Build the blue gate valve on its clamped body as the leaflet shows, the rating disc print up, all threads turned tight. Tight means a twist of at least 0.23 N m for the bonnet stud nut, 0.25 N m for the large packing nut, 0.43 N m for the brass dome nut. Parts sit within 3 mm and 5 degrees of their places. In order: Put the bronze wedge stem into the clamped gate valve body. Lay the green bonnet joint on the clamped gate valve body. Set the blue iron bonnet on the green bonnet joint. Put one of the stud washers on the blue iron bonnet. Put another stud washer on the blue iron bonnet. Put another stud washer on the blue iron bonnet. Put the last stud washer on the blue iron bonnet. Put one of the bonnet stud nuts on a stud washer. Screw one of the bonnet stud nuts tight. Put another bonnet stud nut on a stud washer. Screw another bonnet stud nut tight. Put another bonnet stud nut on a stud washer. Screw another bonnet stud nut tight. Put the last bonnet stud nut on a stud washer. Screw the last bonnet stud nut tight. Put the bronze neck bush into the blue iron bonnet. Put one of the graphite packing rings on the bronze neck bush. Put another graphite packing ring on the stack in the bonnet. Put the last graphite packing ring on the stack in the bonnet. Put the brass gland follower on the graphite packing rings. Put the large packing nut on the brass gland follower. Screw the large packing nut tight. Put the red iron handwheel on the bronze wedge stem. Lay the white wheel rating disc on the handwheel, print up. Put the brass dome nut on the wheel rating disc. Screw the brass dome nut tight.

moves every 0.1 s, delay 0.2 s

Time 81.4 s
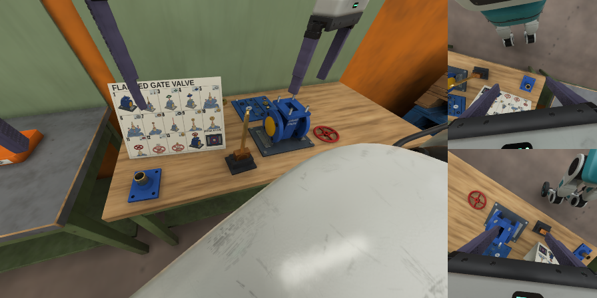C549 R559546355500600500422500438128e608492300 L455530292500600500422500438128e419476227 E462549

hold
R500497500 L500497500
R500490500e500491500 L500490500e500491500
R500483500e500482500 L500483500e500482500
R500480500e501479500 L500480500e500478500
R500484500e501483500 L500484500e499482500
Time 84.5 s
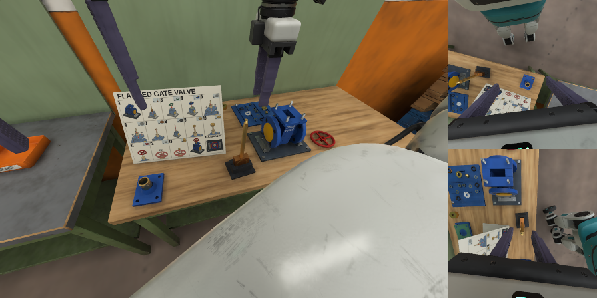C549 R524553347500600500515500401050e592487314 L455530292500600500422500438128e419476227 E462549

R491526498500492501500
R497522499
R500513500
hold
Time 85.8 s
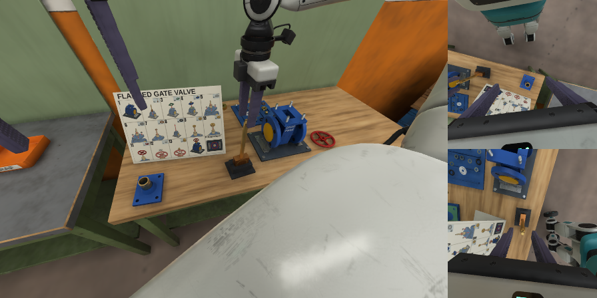C549 R518572346500600500534500406050e587490321 L455530292500600500422500438128e419476227 E462549

R500521500500500501500
R500514500
R500507500
hold
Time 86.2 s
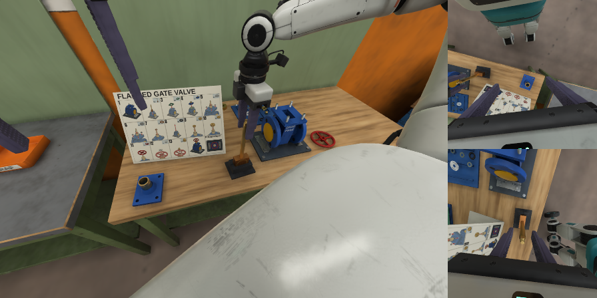C549 R518583346500600500534500406050e586493323 L455530292500600500422500438128e419476227 E462549

R500500500
R500500500500500500460
R500500500500500500460
R500500500500500500460
R500500500500500500460
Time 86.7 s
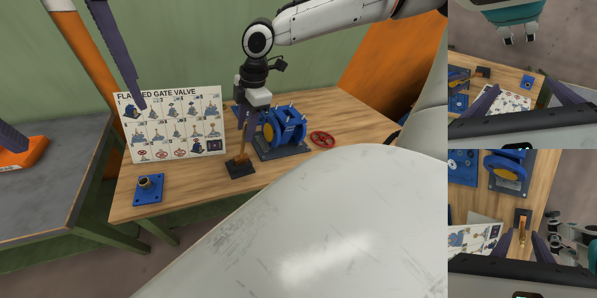C549 R518585346500600500534500406050e586494324 L455530292500600500422500438128e419476227 E462549

R500500500500500500480
hold
hold
hold
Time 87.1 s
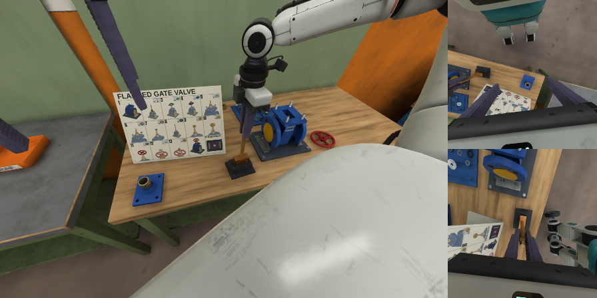C549 R518585346500600500534500406016e586494324 L455530292500600500422500438128e419476227 E462549

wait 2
R500493500
R500485500
R499470501e502490491
R501459502501502500500
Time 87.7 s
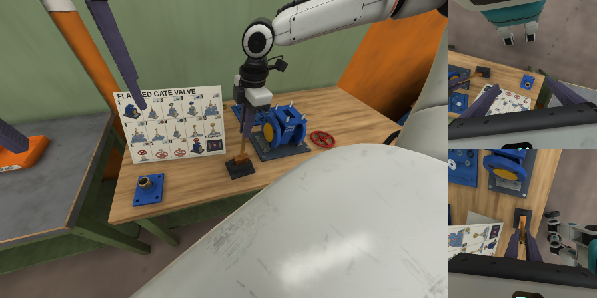C549 R518585345500600500534500406016e586494324 L455530292500600500422500438128e419476227 E462549

R505449505501507500500
R510448508501512500500
R512456510502516501500
R514466510502518501500
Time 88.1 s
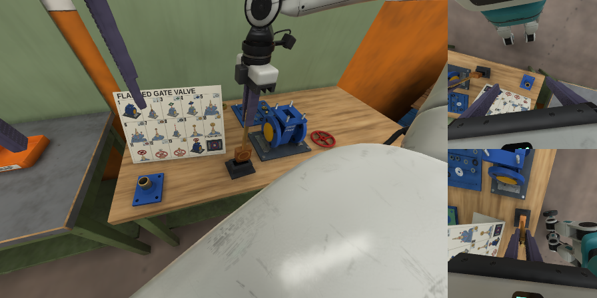C549 R519570346500600499529499404016e588490319 L455530292500600500422500438128e420476227 E462549

R515470511501519500500
R515470511500519500500
R514469511500518500500
R514469511501518500500
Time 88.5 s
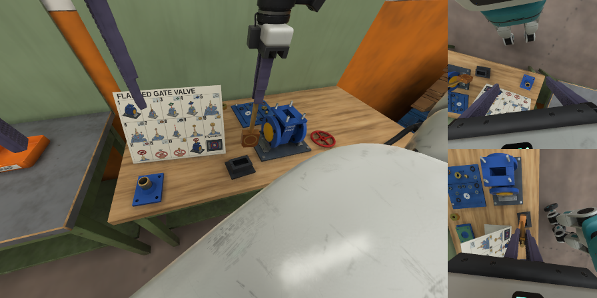C549 R524556350499600500507500400016e591487315 L455530292500600500422500438128e419476227 E462549

R515470511501519500500
R516471512501519500500
R517473513501518500500
R519475514501518500500 L500500499
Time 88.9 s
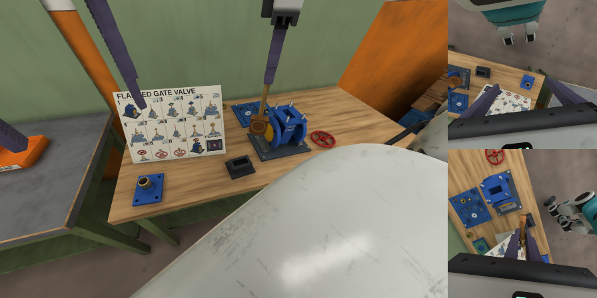C549 R532543356500600499475499403016e592484311 L455530292500600500422500438128e419476227 E462549

R520475514501519500500
R520476515500519500500
R520477515500519500500e494492497
R521479515501518500500e494493497
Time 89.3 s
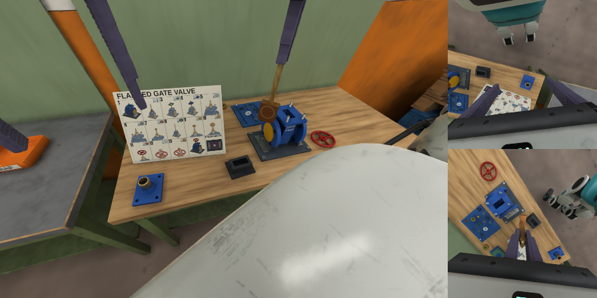C549 R540533362499600499449499414016e591481309 L455530292500600500422500438128e419476227 E462549

R522482516501518499500e494495499
R523486517501519499500e494498502
R525491519500519500500e493499504
R526493519501518500500
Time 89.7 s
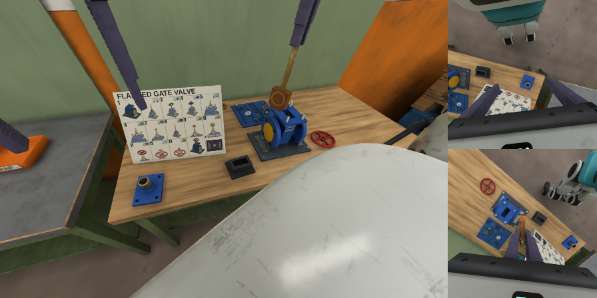C549 R549525370499600500427499431016e588479309 L455530292500600500422500438128e419476227 E462549

R526493519501518499500
R525495518501518499500
R523504517500517500500
R520514515500515500500
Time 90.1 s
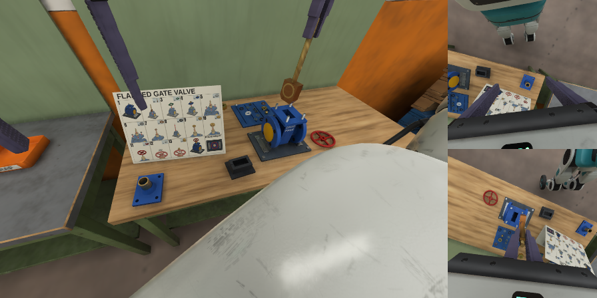C549 R560523378499600500411499455016e585480312 L455530292500600500422500438128e419476227 E462549

R512520508500509500500
R503518501
R498508497
R499499498500500500500
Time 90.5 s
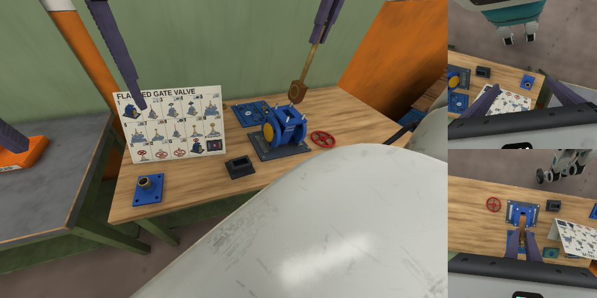C549 R569530385500600500403500474016e586483314 L455530292500600500422500438128e419476226 E462549

hold
hold
hold
hold
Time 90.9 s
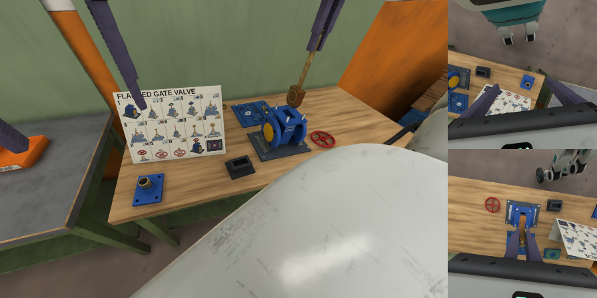C549 R569533385499600500403500475016e588485315 L455530292500600500422500438128e419476227 E462549

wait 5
R499495498
hold
hold
R500495498
hold
R500497498
R499504498
R498511498
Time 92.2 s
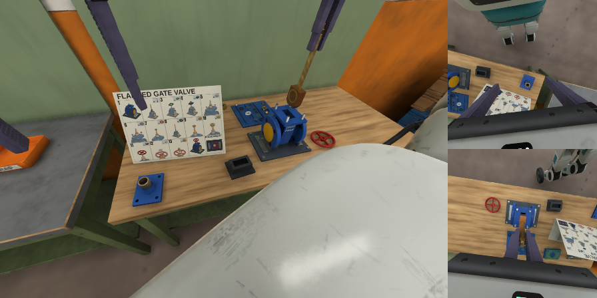C549 R569533385500600500403500474016e588484314 L455530292500600500422500438128e419476227 E462549

R499514498e506503498
R499513498e505503499
R499509498e503503500
R499505498e502502500
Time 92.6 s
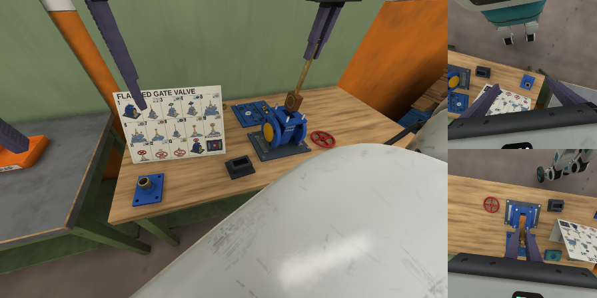C549 R568540384499600501403500474016e591486314 L455530292500600500422500438128e419476227 E462549

R500503499e501501500
R500505499e502502500
R500513499e505505500
R500522499e507508501
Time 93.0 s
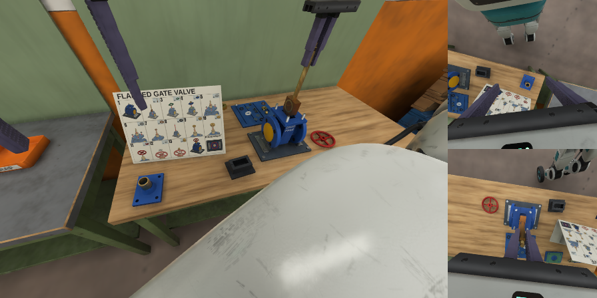C549 R568544384499600500403500474016e593487314 L455530292500600500422500438128e419476227 E462549

R500527498e508510502
R499527499e507510502
R499527498e506510503
R500526498e505510503
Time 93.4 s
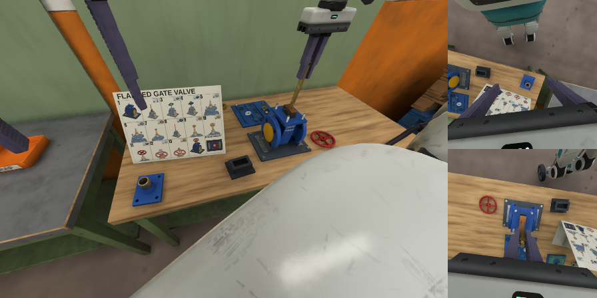C549 R568556384500600501403500474016e596491314 L455530292500600500422500438128e419476227 E462549

R500527499e505510503
R499524499e503509504
R499515498e502506503
R499505499e501503502
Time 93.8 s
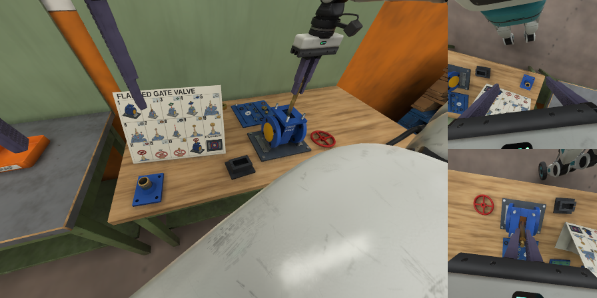C549 R568570384500600501403500474016e599496315 L455530292500600500422500438128e419476227 E462549

R500499499e500500501
R500499499
hold
hold
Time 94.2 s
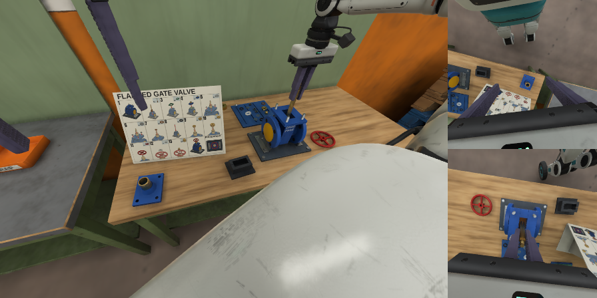C549 R568574384500600500403500474016e600498316 L455530292500600500422500438128e419476227 E462549

hold
R499499499500500500530
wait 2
R500499499500500500500
hold
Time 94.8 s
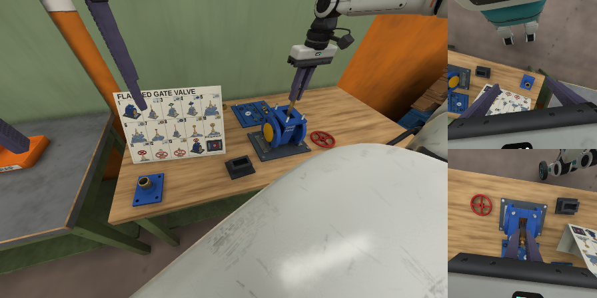C549 R568575385500600500403500474016e600498317 L455530292500600500422500438128e419476227 E462549

hold
hold
hold
hold
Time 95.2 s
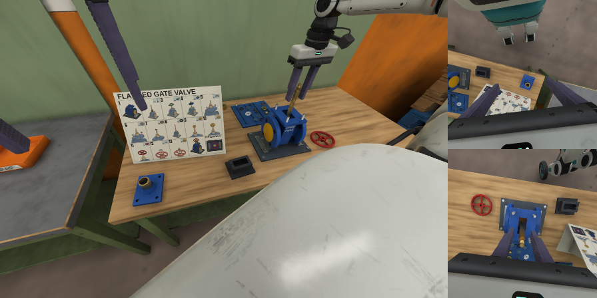C549 R568574385500600501403500474046e600498317 L455530292500600500422500438128e419476227 E462549

hold
hold
R500501501
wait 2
R500500500
hold
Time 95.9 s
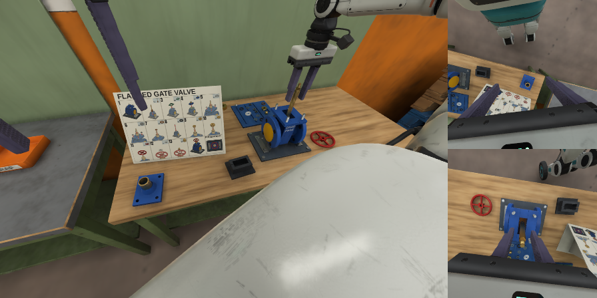C549 R568575385500600500403500474046e600498317 L455530292500600500422500438128e419476227 E462549

hold
R500491500
R500481500
R500470500
R500462500
R500459500
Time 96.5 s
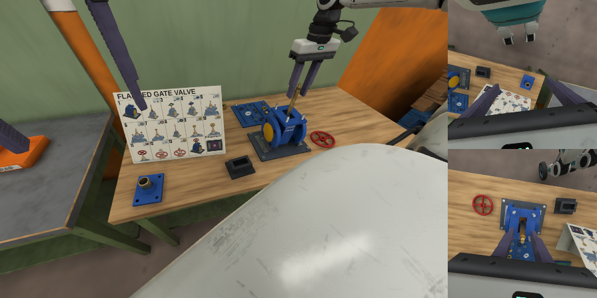C549 R568569385500600501403500474046e599497316 L455530292500600500422500438128e419476227 E462549

R500462500e488484497
R500476500
R500490500
hold
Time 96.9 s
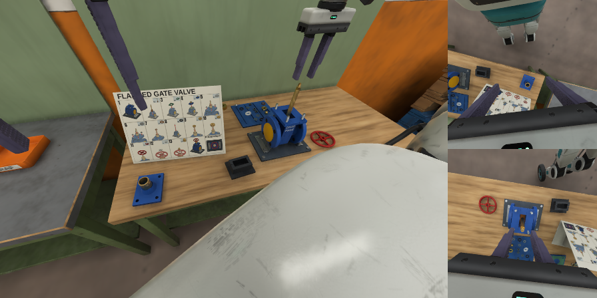C549 R568552385500600501403500474046e596491315 L455530292500600500422500438128e419476227 E462549

hold
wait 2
B500500496
B500500489
B500500481
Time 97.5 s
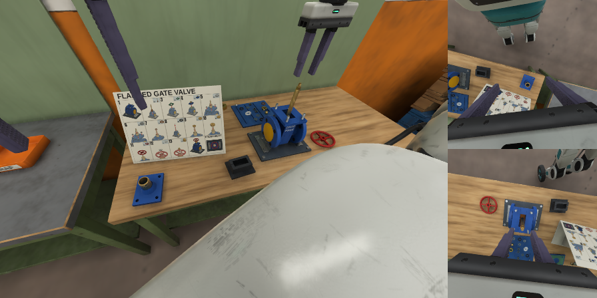C549 R568551385500600500403500474046e595490314 L455530292500600500422500438128e419476227 E462549

B500500473
R501500499 B500500465
L501500500 B500500458
R502500500 B500500452
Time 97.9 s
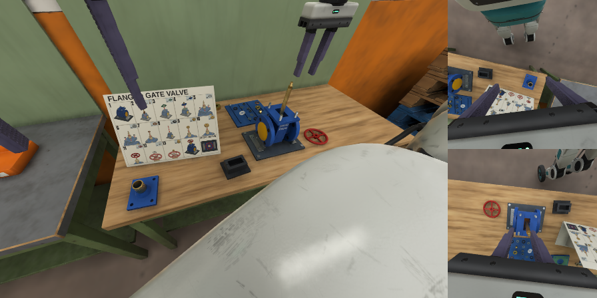C549 R568551385500600500403500474046e596490313 L455530292500600500422500438128e420476228 E462549

L501500501 B500500446
B500500440
B500500434
R501500499 B500500430
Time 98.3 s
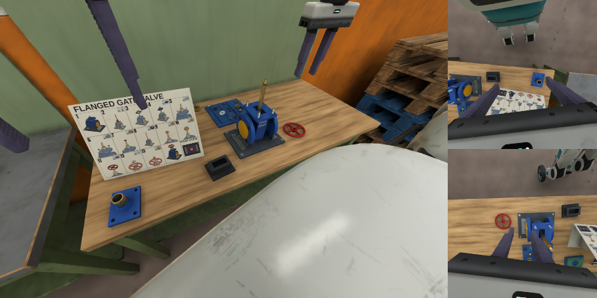C549 R569551385500600500403500474046e595490314 L455530292500600500422500438128e420476227 E462549

B500500426
B500500423
B500500420
B500500418
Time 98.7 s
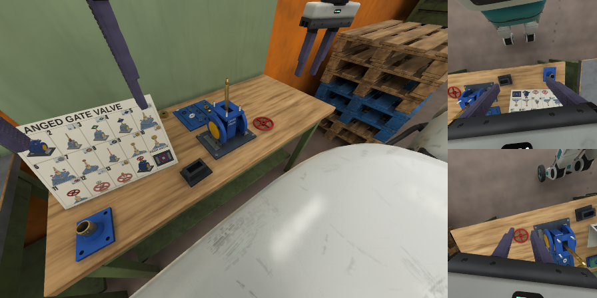C549 R569551384500600501403500474046e596490314 L455530292500600500422500438128e420476227 E462549

B500500417
B500500417
B500500418
B500500419
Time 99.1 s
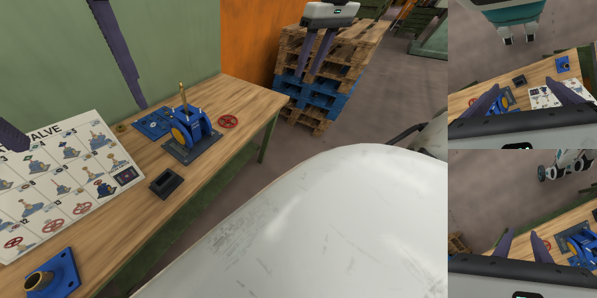C549 R569551384499600500403500474046e599490311 L455530292500600500422500438128e420476230 E462549

B500500421
B500500423
B500500427
B500500431
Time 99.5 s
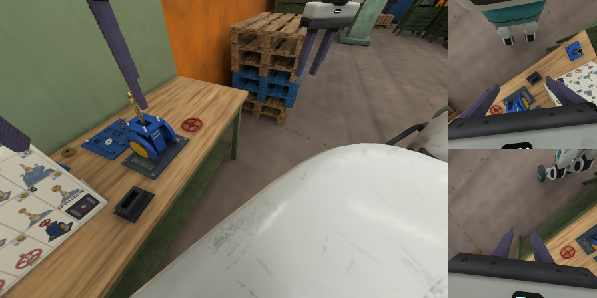C549 R569551384499600500403500474046e596490314 L455530292500600500422500438128e420476227 E462549

B500500436
B500500441
R499500500 B500500447
B500500454
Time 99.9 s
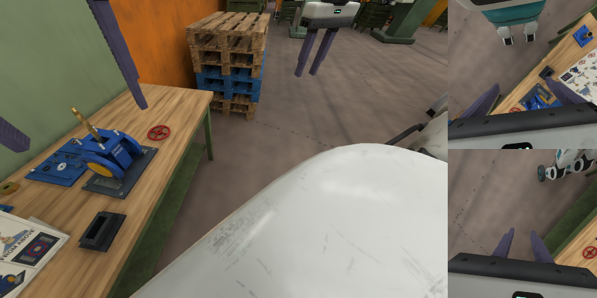C549 R569551384499600500403500474046e596490314 L455530292500600500422500438128e420476227 E462549

B500500461
B500500468
R499500500 B500500475
L499500499 B500500483
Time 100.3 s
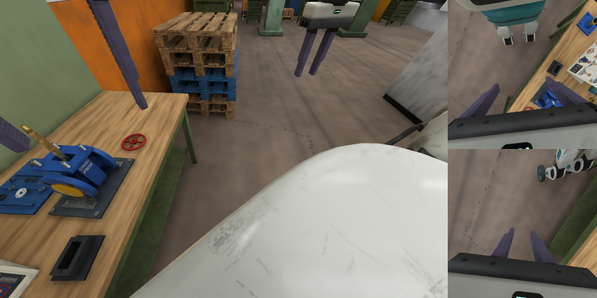C549 R569551384499600500403500474046e595490314 L455530292500600500422500438128e420476227 E462549

R498500501 B500500491
hold
hold
hold
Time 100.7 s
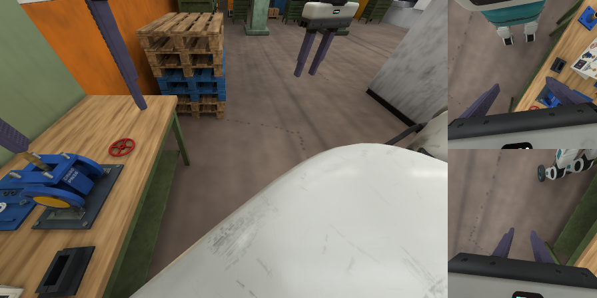C549 R568551385500600500403500474046e595490314 L455530292500600500422500438128e419476227 E462549

hold
E502500
E515500
E539500
E571500
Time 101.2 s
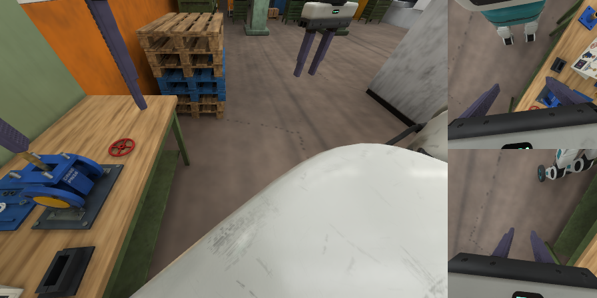C549 R568551385500600500403500474046e595490314 L455530292500600500422500438128e419476227 E462549

E602500
E628500
E645500
E653500
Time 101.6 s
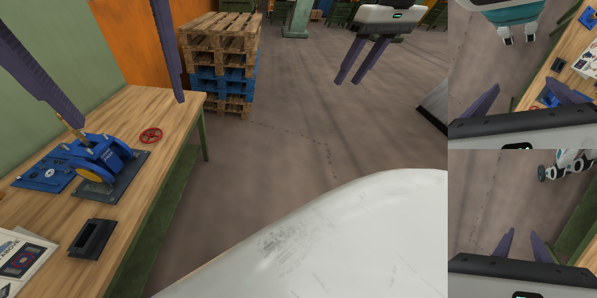C549 R604551363500600500400500499046e612490289 L471530302500600500409500459128e421476248 E477549

E651500
E639500
E617500
E587500
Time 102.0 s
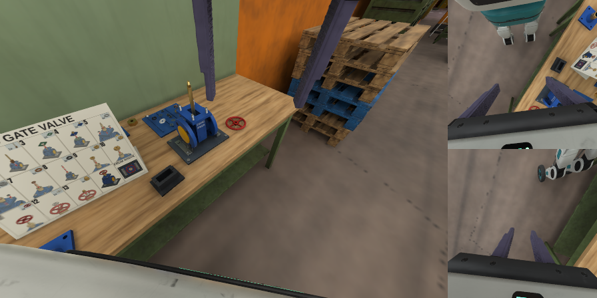C549 R662551276500600500419500559046e624490211 L519530306500600500402500522128e446476293 E513549

E553500
hold
hold
hold
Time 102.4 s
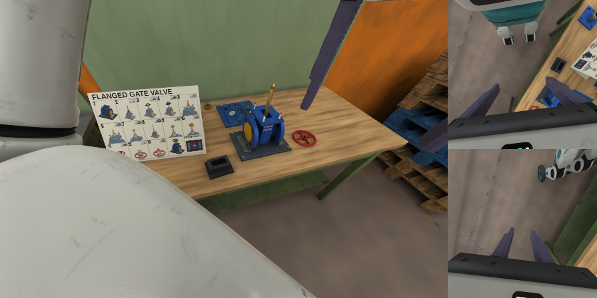C549 R666551205500600500452500588046e604490162 L548530292500600500421500561128e477476311 E538549

hold
hold
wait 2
B506500499
B518500496
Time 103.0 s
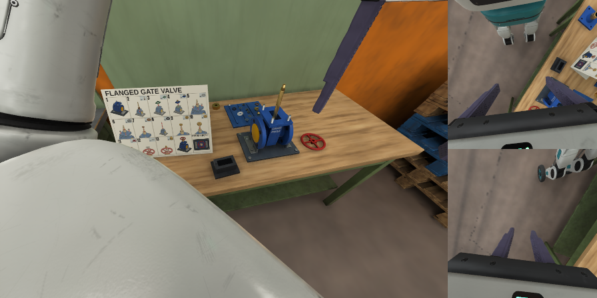C549 R665551199500600500455500589046e601490158 L550530290500600500423500563128e479476312 E540549

B532500493
B545500491
B554499490
B559499488
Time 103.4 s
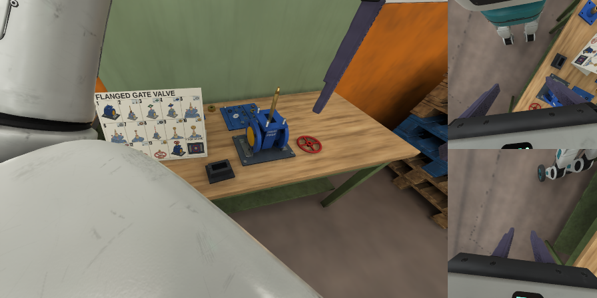C549 R665551199501600501455500589046e600490157 L550530290500600500423500564128e478476310 E540549

B561499487
B560500488
B555500489
B547500490
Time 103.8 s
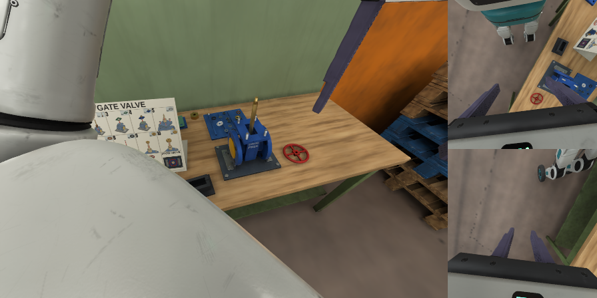C549 R665551199500600500455500589046e600490156 L550530290500600500423500563128e477476309 E540549

B536499492
B523499495
B510500498
hold
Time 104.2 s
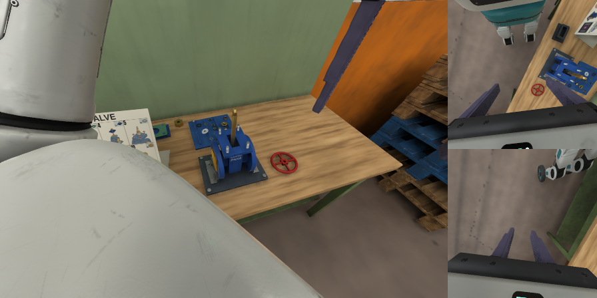C549 R665551199500600500455500589046e600490157 L550530290500600500423500563128e478476310 E540549

hold
hold
hold
hold
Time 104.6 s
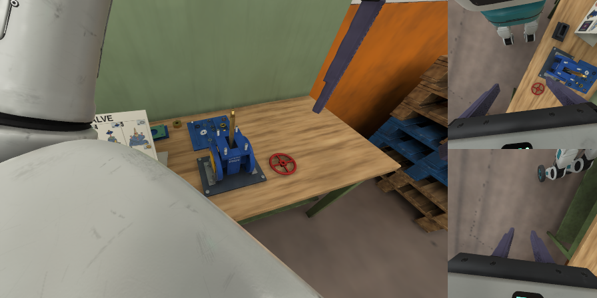C549 R665551199500600500455500589046e602490159 L550530290500600500423500564128e480476312 E540549

hold
hold
hold
L493505506500501500500
L484510513500502500500
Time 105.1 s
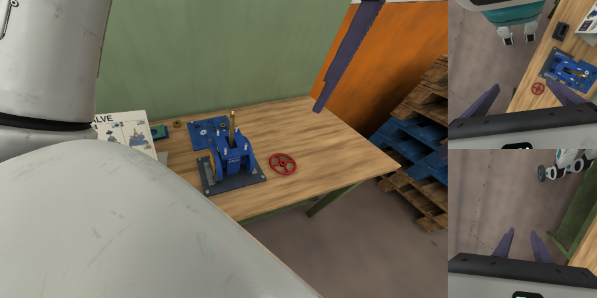C549 R665551199500600500455500589046e601490158 L550530290500600500423500563128e479476312 E540549

L474515521500502500500
L468519527500503500500e466509524
L464522530500504500500e461512524
L462523531500504501500e460516523
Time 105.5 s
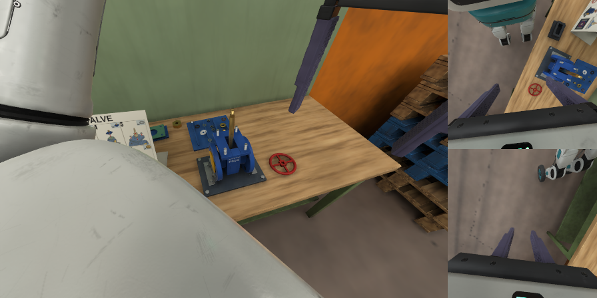C549 R665551199500600500455500589046e601490158 L542535297500600500424500566128e473478317 E540549

L461524532500504501500e459519521
L461524532500504501500e458521519
L461524532500504501500e459522516
L461523532500504501497e459524512
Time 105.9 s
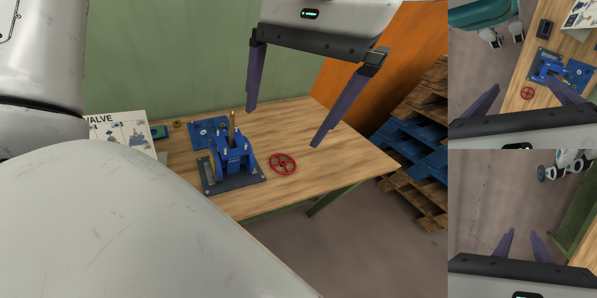C549 R665551199500600500455500589046e601490158 L525545310501600500429500570128e455484327 E540549

L461523532500504500500e459526509
L461523531501504500500e459528506
L461524531501504501500e461527502
L461524532500504501500
